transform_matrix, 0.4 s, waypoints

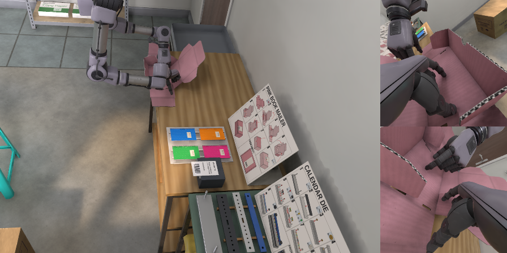R 377 -110 836, 40 -8 -91, 29 95 4, 68, tips 15 -13 123, 25 98 126, 5 43 74, -11 40 66, -27 38 60. L 321 51 817, -1 1 -100, 2 100 1, 45, tips 15 -6 124, 24 -88 125, 5 -44 74, -11 -40 66, -27 -38 60. Base. Camera 60 -1477 2039, 22 64 -73, 97 -17 14
right matrix: -0.869 0.294 0.398 0.377 0.285 0.955 -0.083 -0.110 -0.404 0.041 -0.914 0.836; gripper: 0.068; thumb: 0.015 -0.013 0.123; index: 0.025 0.098 0.126; middle: 0.005 0.043 0.074; ring: -0.011 0.040 0.066; little: -0.027 0.038 0.060
left matrix: -1.000 0.020 -0.008 0.321 0.020 1.000 0.015 0.051 0.008 0.015 -1.000 0.817; gripper: 0.045; thumb: 0.015 -0.006 0.124; index: 0.024 -0.088 0.125; middle: 0.005 -0.044 0.074; ring: -0.011 -0.040 0.066; little: -0.027 -0.038 0.060
base: 0.000 0.000 0.000

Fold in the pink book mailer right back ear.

right matrix: -0.930 0.288 0.229 0.359 0.307 0.950 0.051 -0.144 -0.203 0.117 -0.972 0.848; gripper: 0.067; index: 0.025 0.095 0.127; ring: -0.011 0.040 0.065; little: -0.027 0.037 0.060
left matrix: -1.000 0.010 0.000 0.321 0.010 0.999 0.045 0.051 0.000 0.045 -0.999 0.809; gripper: 0.048; index: 0.025 -0.094 0.126; ring: -0.011 -0.040 0.067
